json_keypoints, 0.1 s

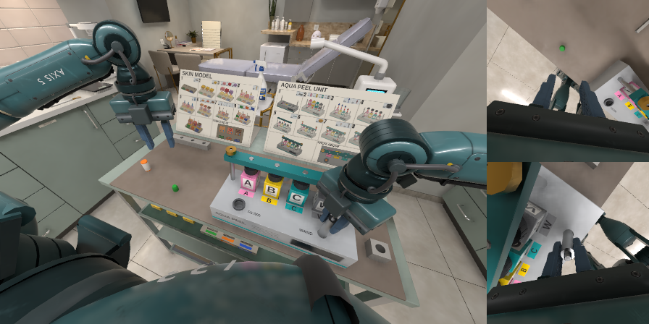R 335 -90 133, -1 0 -100, -71 -70 0, 19. L 348 350 226, 0 0 -100, 50 -87 0, 41. Base. Camera 107 30 476, 68 26 -68, 36 -93 0
{"right": {"points": [335.4, -90.1, 253.0, 348.6, -75.9, 132.9, 320.7, -103.2, 133.0]}, "left": {"points": [348.1, 349.3, 346.4, 362.9, 323.2, 226.3, 332.6, 376.1, 226.6]}, "base": [0.0, 0.0, 0.000]}

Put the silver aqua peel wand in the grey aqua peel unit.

{"right": {"points": [335.5, -90.1, 253.2, 352.9, -71.7, 133.2, 316.5, -107.4, 133.3]}}
